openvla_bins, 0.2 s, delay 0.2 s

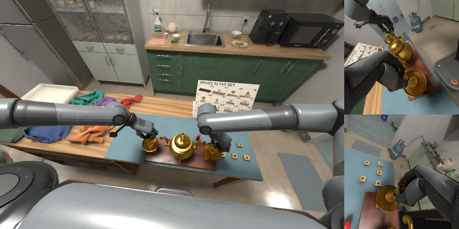R 233 155 589, 0 60 80, 80 48 -36, 24, tips 17 27 124, 25 67 125, 6 68 124, -13 41 64. L -131 121 616, 0 62 79, -100 -2 2, 25, tips 17 -28 123, 26 -69 125, 6 -70 124, -13 -40 67. Base. Camera 772, 0 -60 -80

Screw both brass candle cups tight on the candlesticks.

129 128 128 128 156 165 24 128 128 128 128 127 128 128 128 128 128 128 126 127 128 128 128 156 165 23 128 126 128 128 128 128 128 129 128 128 128 126 128 128 128
